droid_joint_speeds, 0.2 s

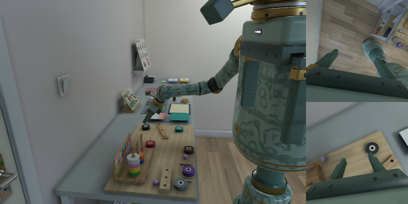R joints 15 44 -16 88 48 -73 55, 504 -459 112, 50 -18 -85, -34 -94 0, 66. L joints 17 138 -16 115 162 -91 32, 292 449 500, 0 0 -100, 0 -100 0, 110. Torso joints 451. Base. Camera 441 725 611, 2 -95 -31, -100 -1 -3

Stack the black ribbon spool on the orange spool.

[0.29, 0.00, -0.01, -0.93, 0.08, 0.62, -0.66, 0.40, 0.00, 0.00, 0.00, 0.00, 0.00, 0.00, 0.00, 0.00, 0.000, 0.000, 0.000, 0.00]
